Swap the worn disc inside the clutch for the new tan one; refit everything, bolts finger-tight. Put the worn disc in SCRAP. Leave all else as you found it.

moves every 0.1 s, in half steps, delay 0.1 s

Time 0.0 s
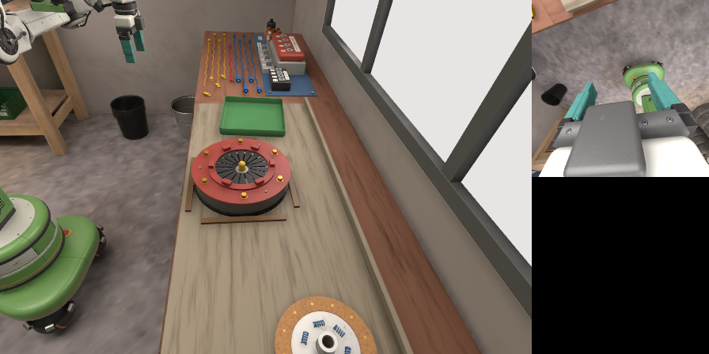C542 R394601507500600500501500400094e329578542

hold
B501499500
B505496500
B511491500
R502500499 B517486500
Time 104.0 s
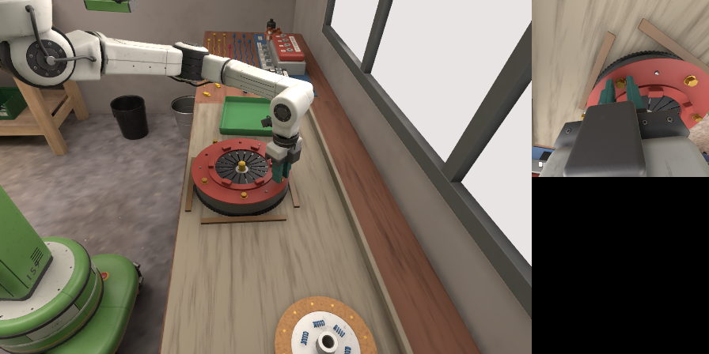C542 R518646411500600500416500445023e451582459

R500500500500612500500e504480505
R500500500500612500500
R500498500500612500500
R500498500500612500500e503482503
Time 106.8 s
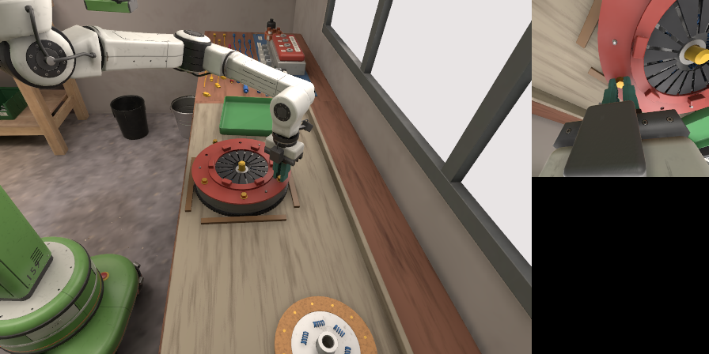C542 R518646412500600500405500531013e452578460

R499500498500388500500
R500500500499388498500
R502500499499388498500e495520497
R502500499499388498500
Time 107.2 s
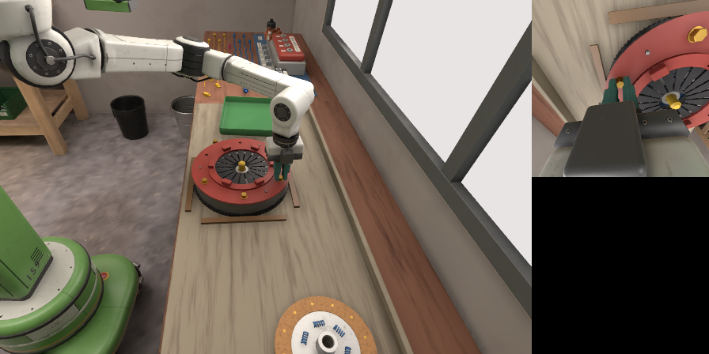C542 R518646412500600500407500462013e451582460

R502500499500388500500e496518495
R502500499500388500500
R502500499499388498500e496518495
R502500499499388498500
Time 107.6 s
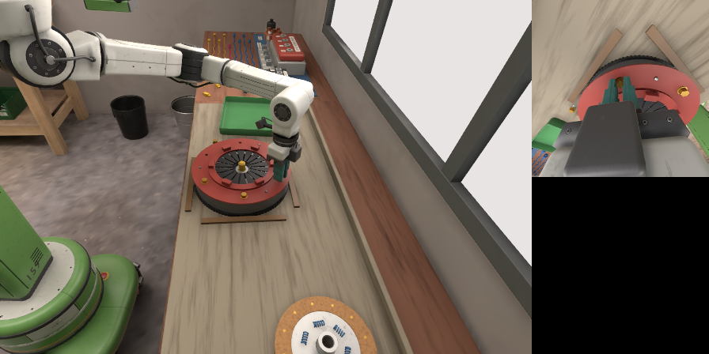C542 R518646412500600500463500407013e450586459

R502500499499388498500
R502500499499388498500
R503500500499388498500e495524491
R503500500500388500500
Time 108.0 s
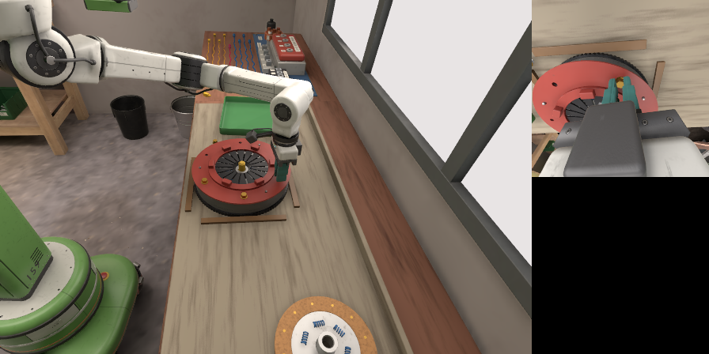C542 R518646411500600500542500409013e449591457

R501500502500388500500
R501500502499388498500e493530488
R501500502500388497500
R501500502502388499500
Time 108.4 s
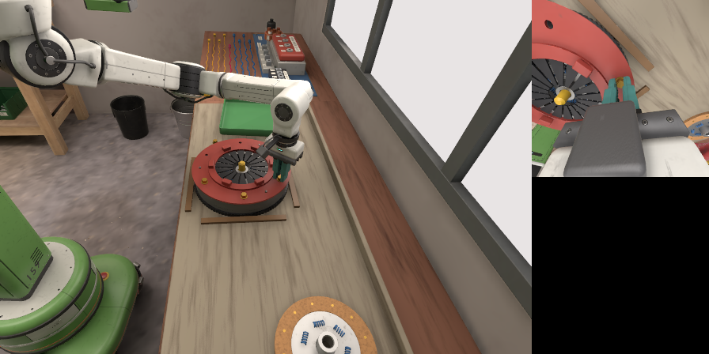C542 R518646411500600500597500476013e448597454

R501500502500388500500e496526485
R500500500500388500500
R500500500500388500500
R500500500500412500510e496524485
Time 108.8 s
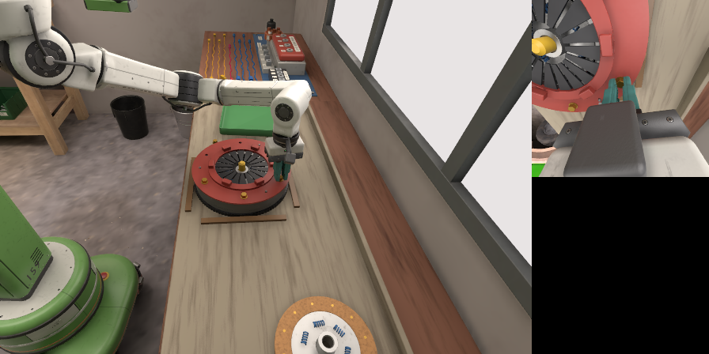C542 R518646411500600500589500545013e447603450

R498500501500454500500
hold
hold
R500500500
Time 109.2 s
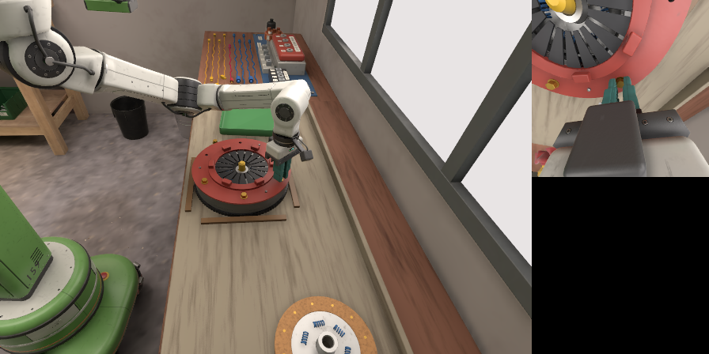C542 R518646412500600500571500570022e447605450

hold
R500498500500526500500
R500498500500568500500
R500500500500598500500e503472519
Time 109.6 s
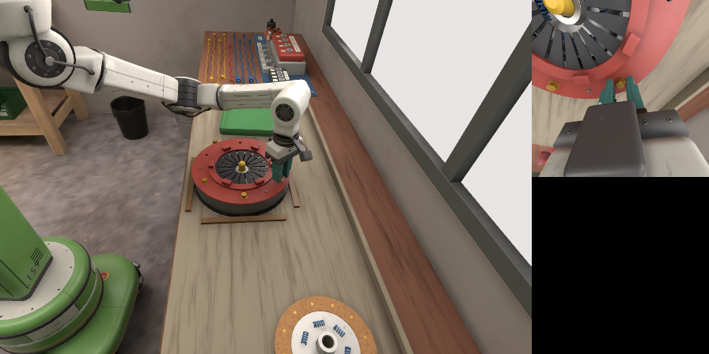C542 R518646412500600500580500560023e447603450

R500500500500610500500
R500500500500612500500e505468519
R499500498500612500500
R499498498500612500500
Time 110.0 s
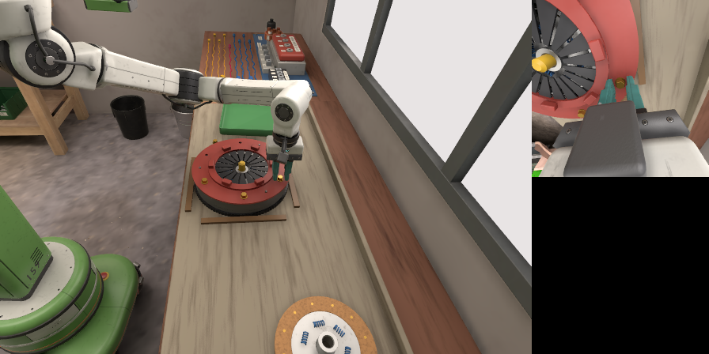C542 R518646411500600500599500486023e448597454

R500498500500612500500e504470515
R501500502500612500500
R498500501500612500500e506468513
R499500498500612500500
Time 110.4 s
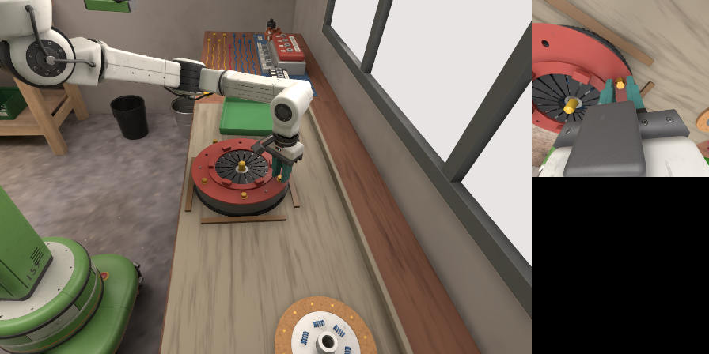C542 R518646412500600500550500413023e449591457

R500498500500610500500
R500500500500610500500
R500498500500612500500e506472508
R499500498500612500500
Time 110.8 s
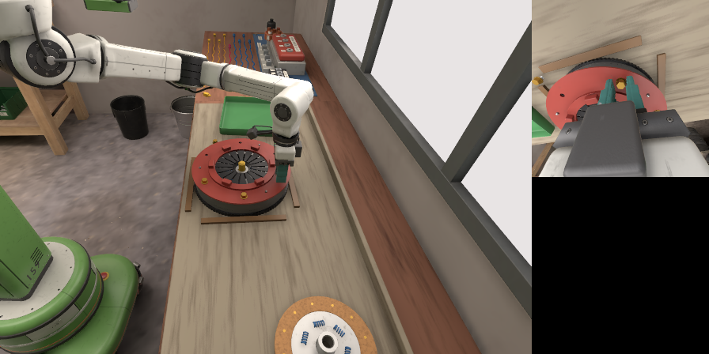C542 R518646412500600500482500402023e450586459

R500498500500612500500
R500500500500612500500e507478505
R500498500500612500500
R500500500500612500500
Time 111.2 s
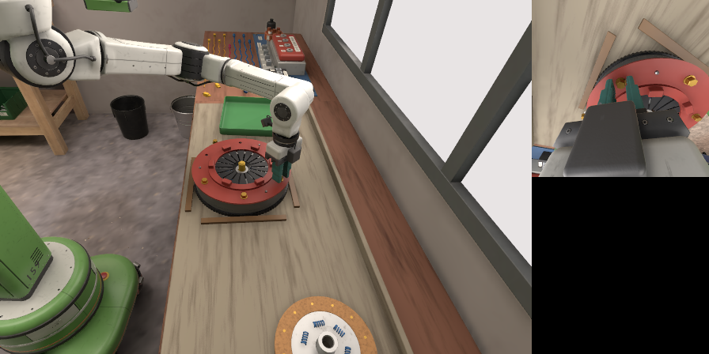C542 R518646411500600500411500453023e451581460

R500500500500612500500e507478502
R500500500500612500500
R498498501500612500500
R497500500500612500500
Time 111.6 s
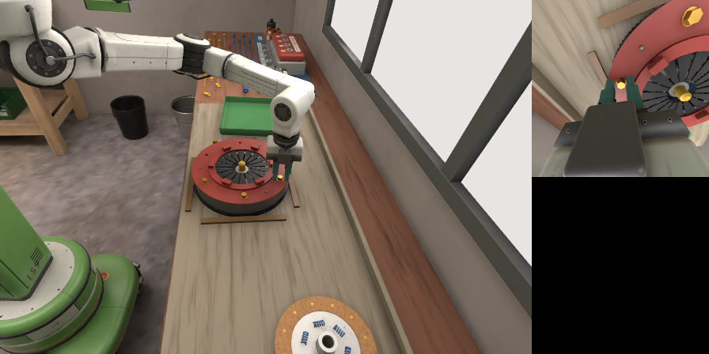C542 R518646412500600500405500532023e452578460

R499500498500612500500e504482502
R500498500500612500500
R501498502500610500500
R500500500499586498500e500490503
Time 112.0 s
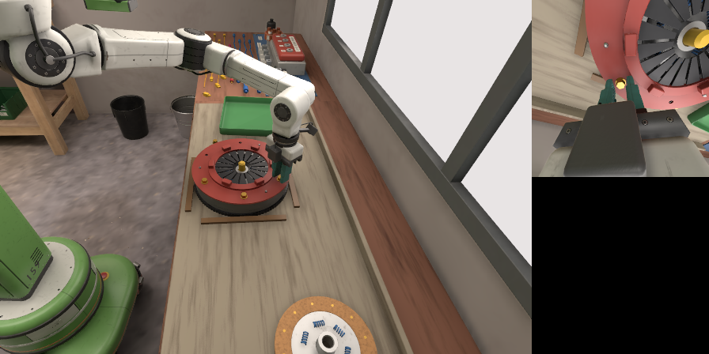C542 R518646412500600500448500586023e453575460

R499500498499546498500
hold
R500500500
hold
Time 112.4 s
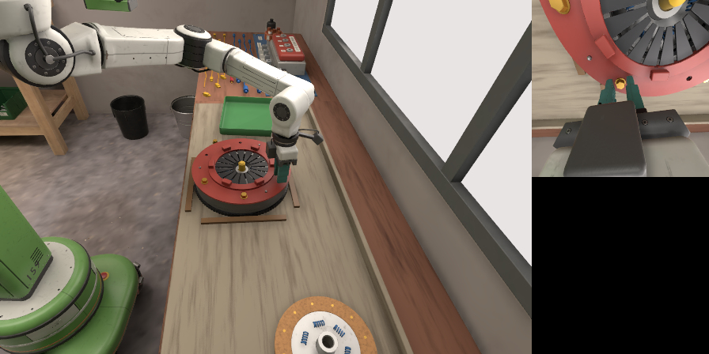C542 R518646412500600500476500597023e453574461

R500498500500500500485
hold
hold
hold
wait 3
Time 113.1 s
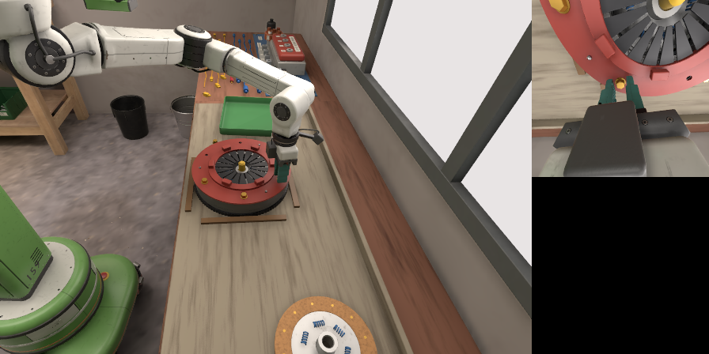C542 R518646411500600499476501597014e453574461

R500500500
R500500500500492500500
R500500500500454500500
R500500500500414500500
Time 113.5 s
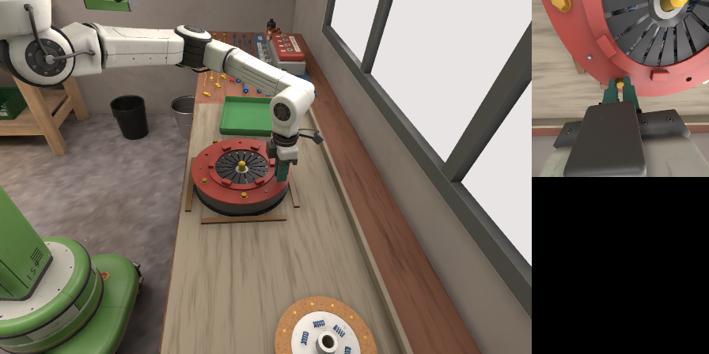C542 R518646411500600500456500590013e453574461

R500500500500392500500e499510498
R500500500500388500500
R500500500500388500500
R500500500500388500500e497516497
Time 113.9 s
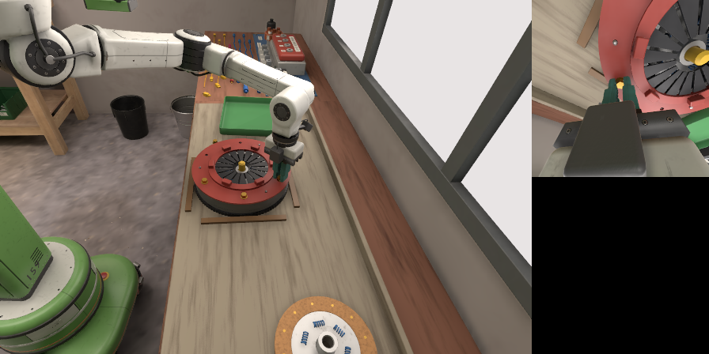C542 R518646412500600500405500531013e452577460

R500500500500388500500
R500500500500388500500
R500500500500388500500e497516497
R500500500500388500500
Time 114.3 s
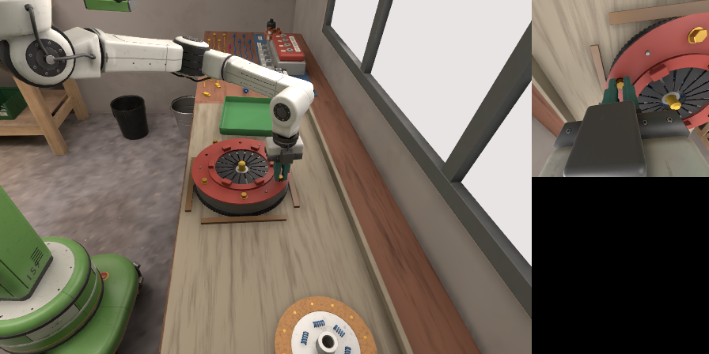C542 R518646412500600500412500453013e451581460

R500500500500388500500
R500500500500388500500e496520495
R500500500500388500500
R500500500500388500500
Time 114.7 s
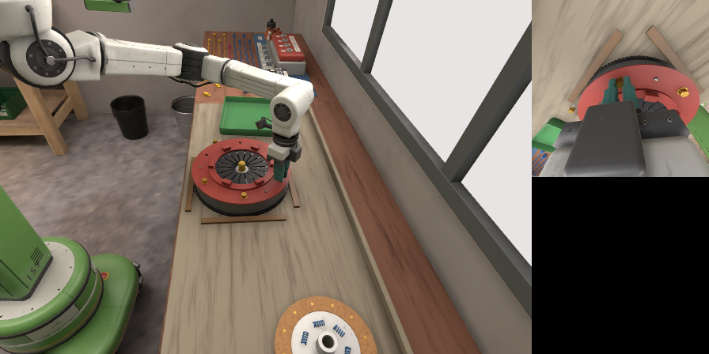C542 R518646411500600500473500404013e450585459

R500500500499388498500e495522494
R500500500499388498500
R500500500500388500500
R500500500500388500500e497524490
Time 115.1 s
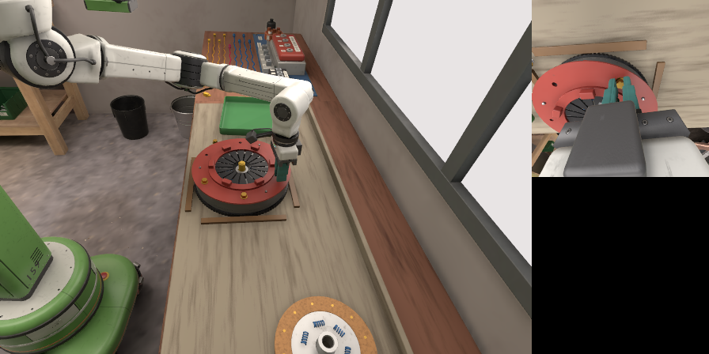C542 R518646411500600500542500409013e449590457

R500500500500388500500
R500500500500388500500
R500500500499388498500e493528488
R500500500500390500500
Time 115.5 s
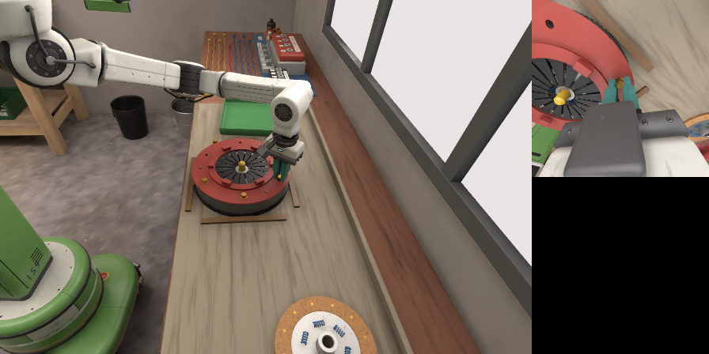C542 R518646411500600500597500477013e448596455

R500500500500390500500
R500500500500388500500e494528484
R500500500500388500500
R500500500500396500510
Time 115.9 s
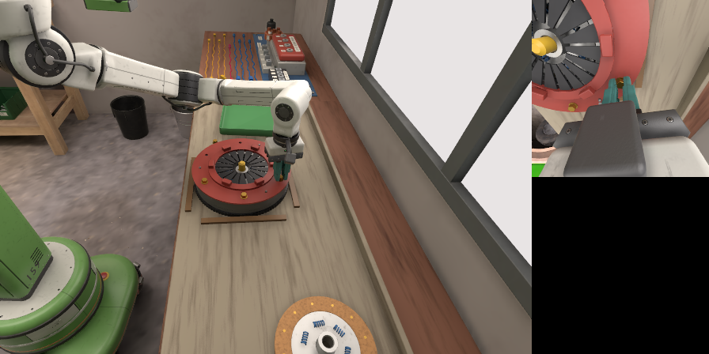C542 R518646411500600500589500545013e447602451

R500500500500432500500e497518490
hold
hold
hold
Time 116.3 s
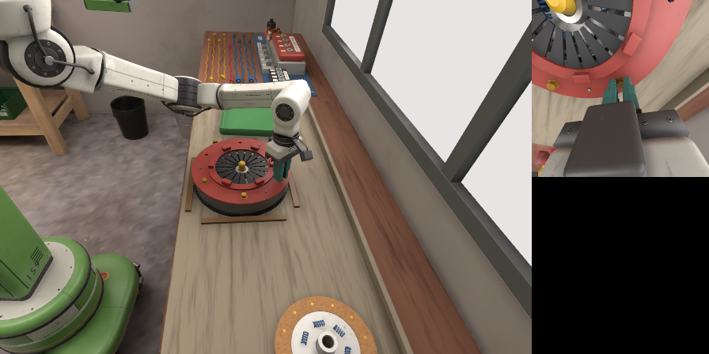C542 R518646412500600500572500570019e447604450

R500500500500500500500
R500500500500506500500
R500498500500542500500
R499498498500582500500
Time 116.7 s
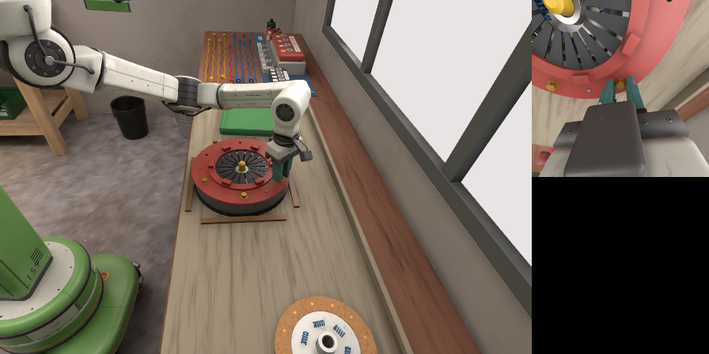C542 R518646412500600500584500554023e447603450

R500500500500602500500e504470520
R500500500500606500500
R500498500500606500500
R499500498500604500500e504472515
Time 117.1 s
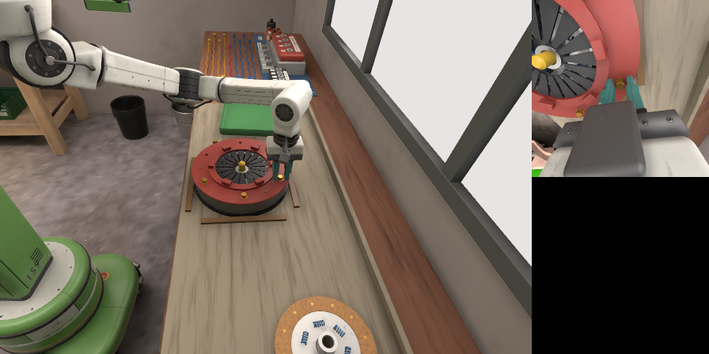C542 R518646411500600500598500482023e448598454

R500500500500604500500
R500500500500606500500
R500498500500606500500e505474512
R500498500500606500500
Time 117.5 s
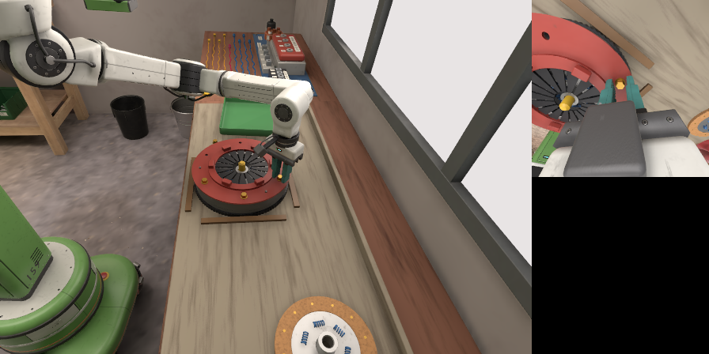C542 R518646411500600500566500425023e449592456

R498498501498606501500e505472512
R499500498498606501500
R500500500500604500500
R499500498500606500500e505476506
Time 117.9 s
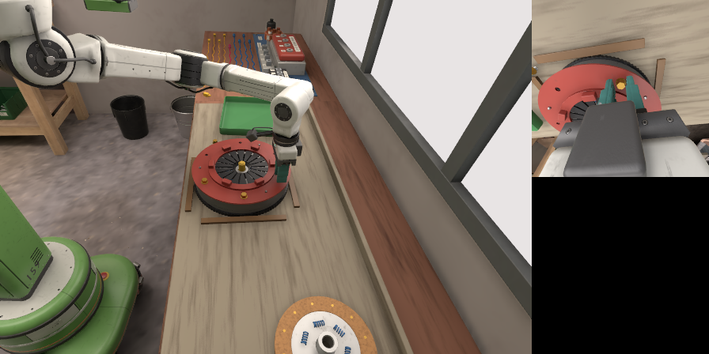C542 R518646411500600500487500401023e450587458

R500500500500606500500
R500498500500606500500
R500500500500604500500e505478506
R500498500500606500500
